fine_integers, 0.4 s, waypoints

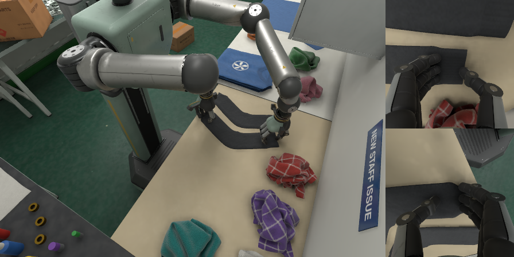R 323 71 798, 1 1 -100, -89 45 -1, 33, tips 0 -26 145, 23 25 146, 0 25 146, -23 25 146. L 639 96 799, 0 1 -100, 89 46 0, 34, tips 0 27 145, 23 -25 146, 0 -25 147, -23 -25 147. Base. Camera 608 -506 1592, -32 49 -81, 87 49 -4
32253,7093,79847,-16324,26631,45,3338,0,-2644,14459,2303,2461,14640,0,2464,14612,-2303,2456,14633,63881,9624,79932,-16346,-26772,-59,3382,0,2676,14499,2303,-2472,14647,0,-2476,14675,-2303,-2476,14667,0,0,0

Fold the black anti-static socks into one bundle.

32449,7027,79498,-16317,26651,-12,2163,0,-1633,14159,2303,1944,14541,0,1960,14533,-2303,1844,14563,63704,9559,79634,-16357,-26746,-89,2228,0,1675,14199,2303,-1893,14559,0,-1982,14558,-2303,-1872,14573,3,0,1
